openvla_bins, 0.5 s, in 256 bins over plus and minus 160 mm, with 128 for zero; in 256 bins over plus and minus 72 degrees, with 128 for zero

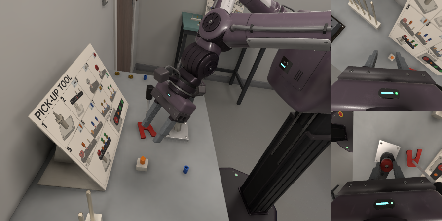R 62 -3 780, -14 77 62, -93 12 -36, 34. L -35 51 536, -54 79 29, -53 -59 61, 52. Base. Camera 584, 14 -77 -62

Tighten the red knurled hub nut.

128 128 128 113 209 192 0 128 128 128 128 128 128 121 128 128 128
